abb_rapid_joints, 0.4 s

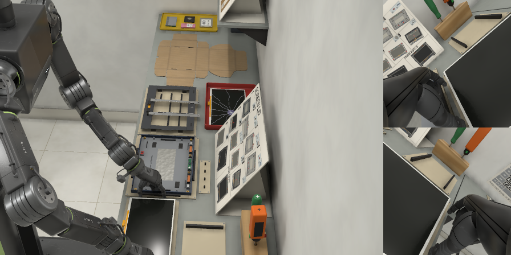R joints 50 54 -111 83 -13 -26 115, 445 -315 24, 1 6 -100, 100 1 1, 48, tips 13 -2 105, 12 81 106, 5 37 62, -8 33 55, -18 33 50. L joints 12 3 -52 74 -20 -55 63, 443 -25 24, 1 -5 -100, -100 -1 -1, 48, tips 13 2 104, 13 -81 105, 5 -37 63, -8 -34 55, -18 -33 50. Torso joints 925. Base. Camera 620 -1234 1340, -3 77 -64, 100 5 2
T_ROB_R: MoveAbsJ [49.7,54.0,-110.8,83.3,-12.6,-26.3,114.5], vmax, fine, tool0;
T_ROB_R: g_MoveTo 48.0;
T_ROB_R: Set_thumb [12.6,-2.0,104.6];
T_ROB_R: Set_index [12.4,80.6,105.6];
T_ROB_R: Set_middle [5.2,36.6,62.4];
T_ROB_R: Set_ring [-8.0,33.4,55.4];
T_ROB_R: Set_little [-18.2,32.8,49.7];
T_ROB_L: MoveAbsJ [12.4,3.3,-52.2,73.7,-20.3,-55.2,63.4], vmax, fine, tool0;
T_ROB_L: g_MoveTo 47.8;
T_ROB_L: Set_thumb [12.9,1.7,104.4];
T_ROB_L: Set_index [12.6,-80.8,105.5];
T_ROB_L: Set_middle [5.4,-36.6,62.6];
T_ROB_L: Set_ring [-8.2,-33.8,55.3];
T_ROB_L: Set_little [-18.3,-32.9,50.3];
Set_torso [925.4];
Set_base [0.0,0.0,0.0];

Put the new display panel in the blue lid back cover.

T_ROB_R: MoveAbsJ [49.3,52.7,-110.5,83.5,-12.0,-27.9,114.1], vmax, fine, tool0;
T_ROB_R: g_MoveTo 47.7;
T_ROB_R: Set_thumb [12.7,-2.0,104.6];
T_ROB_R: Set_middle [5.2,36.6,61.9];
T_ROB_R: Set_ring [-8.0,33.3,55.4];
T_ROB_R: Set_little [-18.1,32.8,49.8];
T_ROB_L: MoveAbsJ [12.9,1.2,-52.5,71.0,-21.7,-54.5,64.3], vmax, fine, tool0;
T_ROB_L: g_MoveTo 47.3;
T_ROB_L: Set_thumb [12.8,1.6,104.4];
T_ROB_L: Set_index [12.6,-80.9,105.5];
T_ROB_L: Set_middle [5.4,-36.6,62.0];
T_ROB_L: Set_ring [-8.2,-33.8,54.8];
T_ROB_L: Set_little [-17.5,-32.9,50.1];
